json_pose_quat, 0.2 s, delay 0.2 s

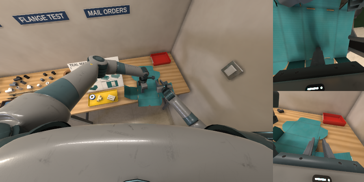R 621 -209 66, 84 15 -52, 19 -98 1, 34. L 530 -52 15, -13 -3 -99, -96 -23 14, 0. Base. Head 1 63. Camera 117 0 832, 46 1 -89, 2 -100 0
{"right": {"position": [0.621, -0.209, 0.066], "rotation": [0.040, -0.866, -0.084, -0.491], "gripper": 0.034}, "left": {"position": [0.530, -0.052, 0.015], "rotation": [0.052, 0.782, -0.620, -0.044], "gripper": 0.000}, "base": [0.000, 0.000, 0.000], "head": [0.019, 1.095]}

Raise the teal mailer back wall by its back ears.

{"right": {"position": [0.622, -0.209, 0.059], "rotation": [0.030, -0.930, -0.078, -0.358]}, "left": {"position": [0.530, -0.046, 0.031], "rotation": [0.049, 0.786, -0.615, -0.045]}}
